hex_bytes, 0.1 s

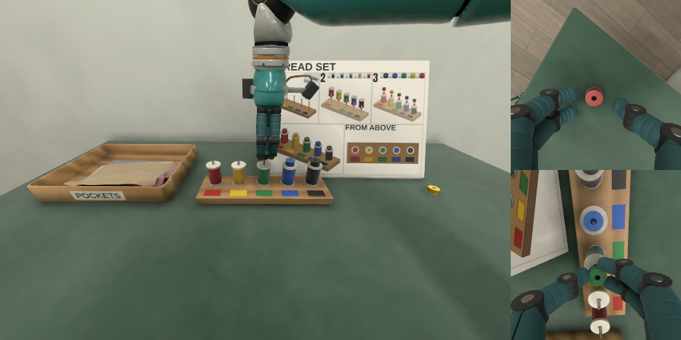R 22 154 325, -1 100 -1, -1 -1 -100, 11, tips 0 -15 145, 12 10 147, -12 16 146. L -532 226 11, 0 100 1, -53 -1 85, 36, tips 0 26 145, 12 -27 146, -12 -27 146. Base. Head 3 32. Camera 259, 0 53 85, 100 0 0

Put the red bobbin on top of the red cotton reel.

80080181A800800800FFF8008008008008008008008008007F97FD820800800800BC5800800800800811809800811809800800800800800
